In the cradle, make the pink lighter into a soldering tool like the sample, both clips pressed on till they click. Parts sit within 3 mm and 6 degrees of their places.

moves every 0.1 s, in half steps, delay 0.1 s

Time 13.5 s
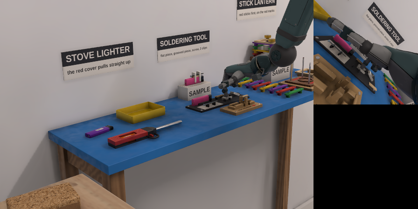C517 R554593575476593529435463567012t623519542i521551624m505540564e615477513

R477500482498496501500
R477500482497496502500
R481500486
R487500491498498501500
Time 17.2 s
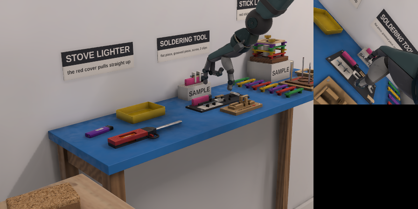C517 R543582568494600504427493568045t515506622i515588623m506543574e617473506

R446514487484508505500t501511487i501489487
R448512488486508504500t501512492i501490493
R463508490490506504500t501510497i501490498
R479504492494504502500t501510499i501494499
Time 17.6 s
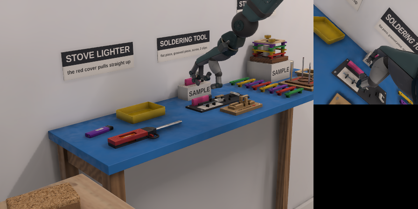C517 R532585565491599494431498572023t517520607i516574608m506543574e611476508

R490502495497502502500i501494499
R494502499498502501500t499498500i500499500
Rt500497499i501496499m500500499
Rt500500499i500498500m500501500
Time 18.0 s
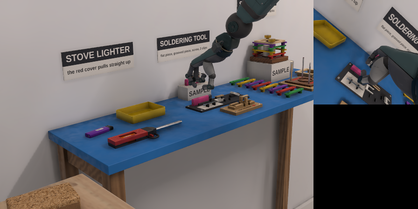C517 R530585565490599492432499574015t517526607i517568608m506543574e610477508

Rt501503500
Rt501504500m500500501
R500502500t500502499i500497499m500499500
R502506499t500499500i500499500
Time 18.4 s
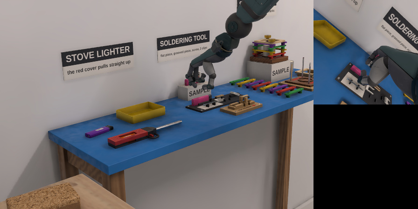C517 R530585565490599492432499574012t518528606i517566607m506544574e610477508

R502518499t500503499i501496499m500500498
R501534502t500500501i500499500m500501500
R501542502t500501501i500501501
R501536502
